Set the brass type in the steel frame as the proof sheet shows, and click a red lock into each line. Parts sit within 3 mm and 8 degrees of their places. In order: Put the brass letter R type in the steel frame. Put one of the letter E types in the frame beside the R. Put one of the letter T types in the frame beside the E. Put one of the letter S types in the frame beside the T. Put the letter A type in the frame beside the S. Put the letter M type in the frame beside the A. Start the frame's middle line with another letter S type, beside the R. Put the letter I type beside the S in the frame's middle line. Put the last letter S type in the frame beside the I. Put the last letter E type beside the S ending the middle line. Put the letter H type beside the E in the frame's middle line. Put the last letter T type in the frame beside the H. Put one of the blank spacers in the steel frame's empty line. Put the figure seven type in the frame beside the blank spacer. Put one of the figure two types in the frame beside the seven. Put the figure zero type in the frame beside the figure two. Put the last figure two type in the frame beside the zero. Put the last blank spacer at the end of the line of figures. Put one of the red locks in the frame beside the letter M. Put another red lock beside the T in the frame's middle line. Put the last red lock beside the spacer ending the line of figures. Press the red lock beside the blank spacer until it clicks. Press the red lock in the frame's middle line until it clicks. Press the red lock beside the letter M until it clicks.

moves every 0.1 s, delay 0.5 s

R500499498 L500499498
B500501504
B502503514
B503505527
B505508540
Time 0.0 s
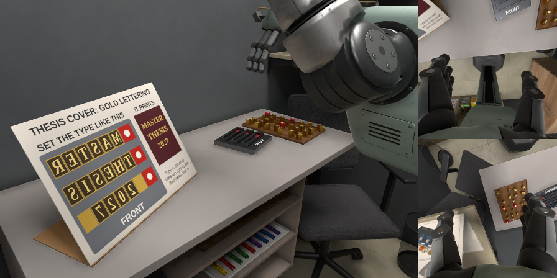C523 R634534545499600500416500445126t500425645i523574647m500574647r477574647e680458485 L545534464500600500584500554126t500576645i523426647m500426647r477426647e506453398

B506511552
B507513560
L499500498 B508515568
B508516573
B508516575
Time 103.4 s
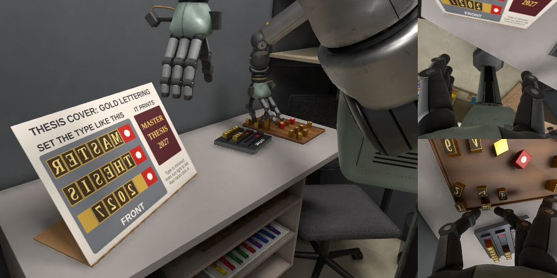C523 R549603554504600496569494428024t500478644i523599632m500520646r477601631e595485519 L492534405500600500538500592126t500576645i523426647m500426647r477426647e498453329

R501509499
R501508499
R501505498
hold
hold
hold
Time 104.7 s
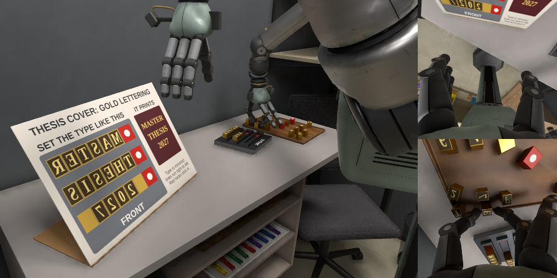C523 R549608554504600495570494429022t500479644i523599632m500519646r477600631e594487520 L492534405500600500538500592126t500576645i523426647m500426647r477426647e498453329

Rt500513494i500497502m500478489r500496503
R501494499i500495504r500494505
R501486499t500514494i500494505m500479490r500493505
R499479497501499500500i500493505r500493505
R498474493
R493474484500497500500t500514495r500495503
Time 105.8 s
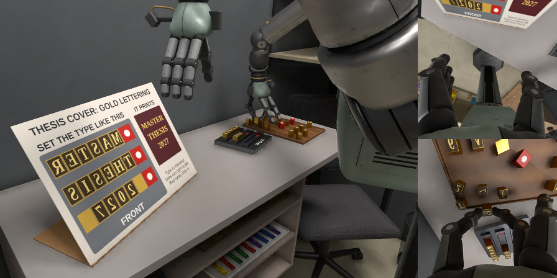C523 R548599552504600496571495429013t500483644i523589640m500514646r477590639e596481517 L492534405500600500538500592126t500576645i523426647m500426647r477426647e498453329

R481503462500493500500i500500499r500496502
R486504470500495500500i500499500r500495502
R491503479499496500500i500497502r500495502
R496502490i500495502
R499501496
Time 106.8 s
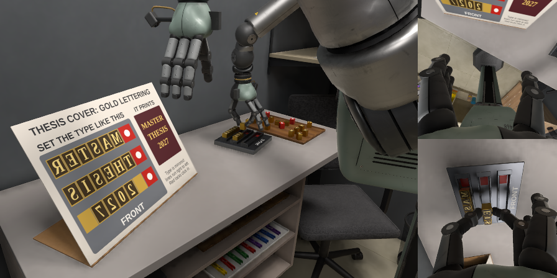C523 R530596520506600497585494447013t500483644i523581644m500514646r477579644e584476513 L492534405500600500538500592126t500576645i523426647m500426647r477426647e498453329

R501499499501500501500
R501502498502500501500
R501504497
R500504498
R500504499
R501505498
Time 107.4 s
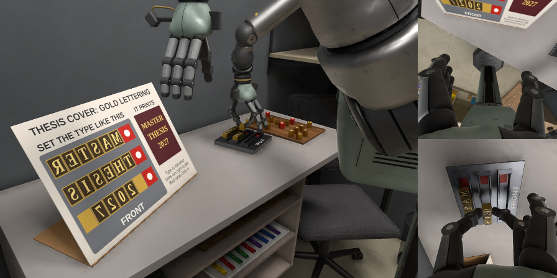C523 R530596520505600497585494447013t500483644i523578645m500514646r477578645e585476513 L492534405500600500538500592126t500576645i523426647m500426647r477426647e498453329

R501504498
R501504498
R500504498
R500504498
R500504499
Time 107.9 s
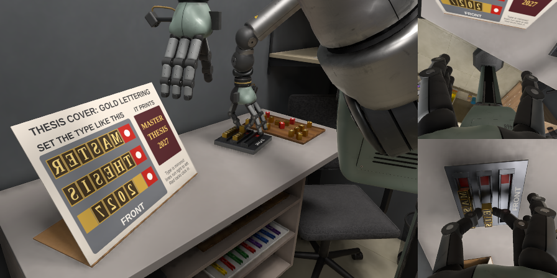C523 R530600519505600498585495447013t500483644i523578645m500514646r477578645e584477514 L492534405500600500538500592126t500576645i523426647m500426647r477426647e498453329

R500503499
R500503498
R500503498
hold
R501499499
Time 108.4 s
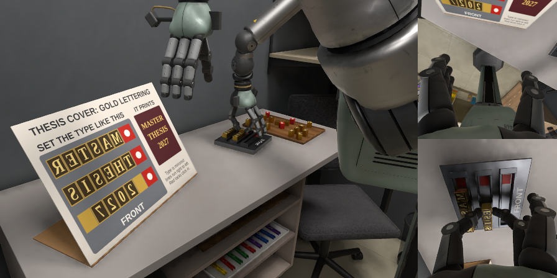C523 R530602519505600498585495447013t500483644i523578645m500514646r477578645e582479515 L492534405500600500538500592126t500576645i523426647m500426647r477426647e498453329

hold
hold
hold
Rt500507497m500489496
Rt500501500m500499500
Rt500499500m500501500
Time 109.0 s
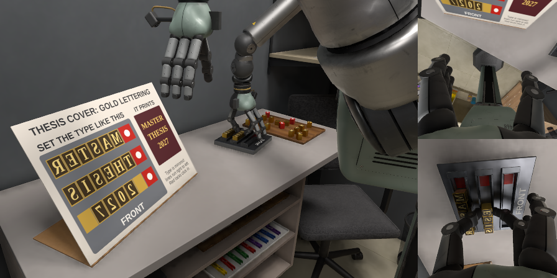C523 R530604519505600498585495447013t500483644i523578645m500514646r477578645e581480515 L492534405500600500538500592126t500576645i523426647m500426647r477426647e498453329

Rt500499500
Rt500499500m500500499
Rt500499500m500500499
Rt500498500m500502500
Rt500497500m500502500
Rt500498500
Ri500511494m500502500r500511494
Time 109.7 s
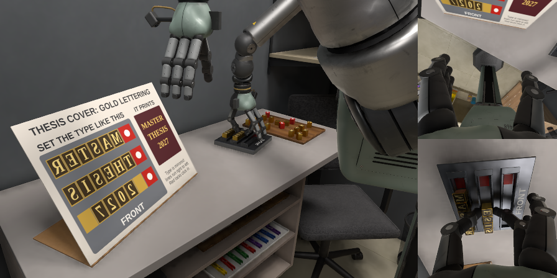C523 R530604519505600498585495447020t500480645i523578645m500517646r477578645e581480515 L492534405500600500538500592126t500576645i523426647m500426647r477426647e498453329

R501496498i500514492r500517491
R500490498i500514492r500516490
R501486499500502500500i500513491r500512492
R504486500500504500500i500511492
R509488503500512500500i500509493r500503497
R515491506500523500500r500504497
R521494509500532500500i500503497r500504496
R525497510501536500500r500504497
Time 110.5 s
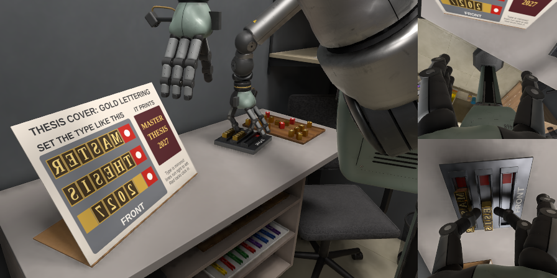C523 R530601519504600498584495446023t500478645i523593637m500519646r477595636e583478514 L492534405500600500538500592126t500576645i523426647m500426647r477426647e498453329

R527499511501539500500r500504497e531510506
R526499510500539500500r500504496
R525499510500539500500r500504497
R526499510500539500500r500504496
R526499511500539500500r500504496
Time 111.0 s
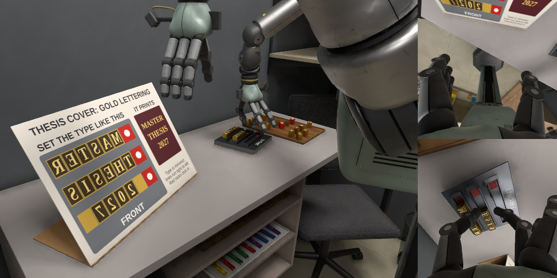C523 R539597523503600496552496415023t500478645i523602630m500519646r477598634e597480517 L492534405500600500538500592126t500576645i523426647m500426647r477426647e498453329

R526499511500539499500r500502498e526506497
R526498510500539499500e522501494
R526498510501539500500e522498492
R525498510501539500500e519497492
R526499511501539500500e518495491
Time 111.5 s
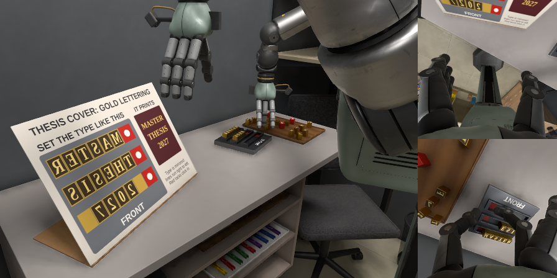C523 R552597529499600495480494402023t500478645i523602629m500519646r477602629e616487518 L492534405500600500538500592126t500576645i523426647m500426647r477426647e498453329

R526499511500539500500
R526499510500539500500
R526498510501539500500
R525498510501539500500
R525499510501539500500
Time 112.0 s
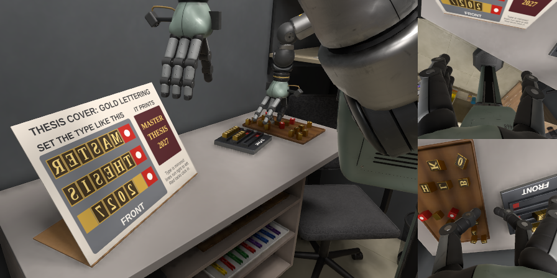C523 R566597536495600497419494441023t500478645i523602629m500519646r477603629e628486513 L492534405500600500538500592126t500576645i523426647m500426647r477426647e498453329

R526501510501539500500
R525503510500538501500
R524506510500537501500
R521508508501532500500
R516509506501525500500
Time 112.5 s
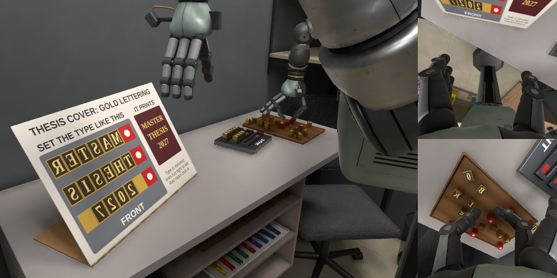C523 R580597542494600501401494511023t500478645i523602629m500519646r477603629e637483508 L492534405500600500538500592126t500576645i523426647m500426647r477426647e498454329

R511507503501516500500
R506504501500508500500
R502501499500503500500
hold
hold
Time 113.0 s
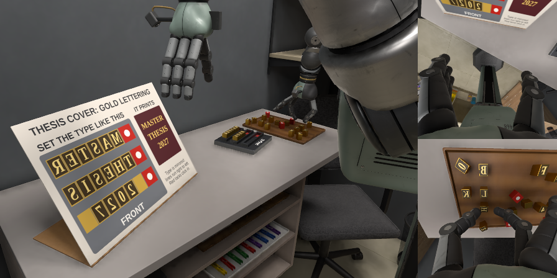C523 R591601547495600504426493567023t500478645i523602629m500519646r477603629e642485505 L492534405500600500538500592126t500576645i523426647m500426647r477426647e498454329

hold
hold
hold
R501502499
R501506499
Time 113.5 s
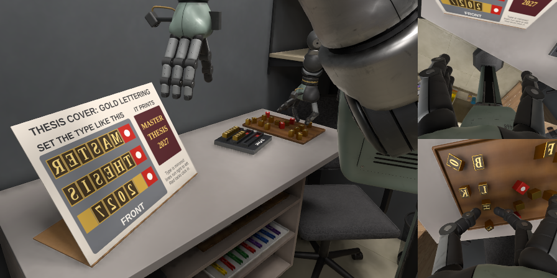C523 R593603547495600505432493573023t500478645i523602629m500519646r477603629e642485505 L492534405500600500538500592126t500576645i523426647m500426647r477426647e498454329

R500509499
R500510499
R501508499
R501505499
hold
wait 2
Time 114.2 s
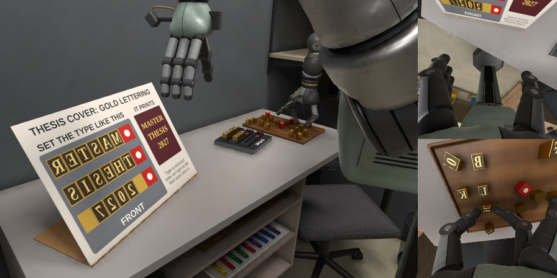C523 R592607548495600504432493573023t500478645i523602629m500519646r477603629e641487507 L492534405500600500538500592126t500576645i523426647m500426647r477426647e498454329

Rt500503500m500497500
Rt500505500m500496500
hold
Rt500505500m500496500
Rt500501500m500499500
Rt500505498i500499502m500491497r500497502
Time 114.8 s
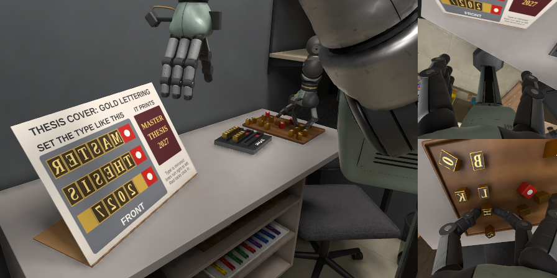C523 R593608548495600505432493573023t500479645i523602629m500519646r477603629e641488507 L492534405500600500538500592126t500576645i523426647m500426647r477426647e498454329

Rt500511496i500496503m500483493r500494505
Rt500514494i500494505m500478490r500494505
R500494499t500514494i500494505r500494505
R500486498t500515494i500494505m500479491r500494505
R500478498500498500500i500494505r500493505
R498474497500495500500i500493505r500493504
R493474496500488500500i500493504m500478490r500493504
